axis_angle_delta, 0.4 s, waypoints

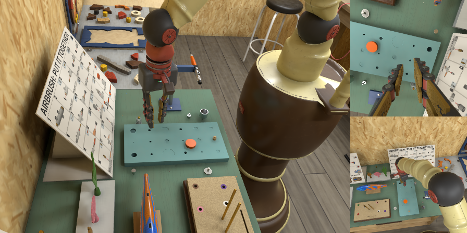R 583 258 144, 0 0 -100, 95 30 0, 23. Base. Camera 634 854 713, -13 -72 -68, -99 9 10

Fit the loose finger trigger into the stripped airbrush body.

position: 6.0 10.2 -8.4; rotation: -0.10 -0.02 1.00 1.9
